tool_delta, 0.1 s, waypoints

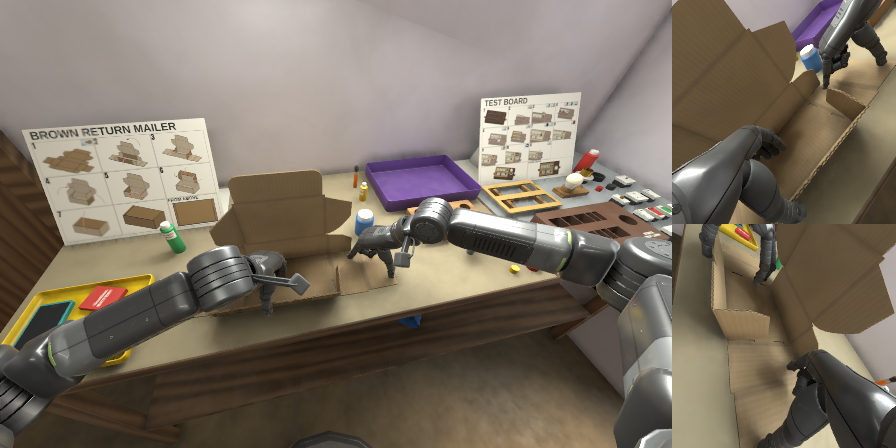R 96 528 408, 1 100 1, -86 0 51, 72, tips 15 -13 122, 15 105 124, 6 43 75, -10 40 66, -21 39 60. L -124 487 305, 0 100 1, -11 1 -99, 77, tips 16 1 124, 21 -91 125, 4 -91 125, -13 -91 122, -27 -92 108. Base. Camera 541, 1 69 73, 100 -2 0

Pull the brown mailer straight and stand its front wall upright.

R501498510501501499485t498505501i501501500m500500500r499500501l500500500 L496498502499500503506t498504500i500495500m500495500r500495500l500495498 B500500500
